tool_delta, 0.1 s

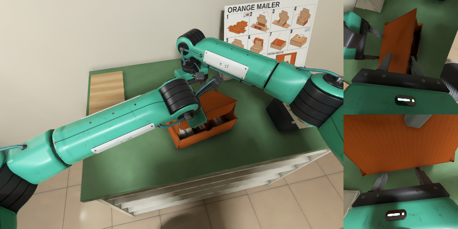R 75 543 458, 8 98 -19, -92 0 -39, 80. L 87 478 338, 36 83 43, 38 29 -88, 52. Base. Camera 612, -1 83 56, 100 1 0

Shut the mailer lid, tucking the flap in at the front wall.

R501500500500500500500 L496502505506499503499 B500500500
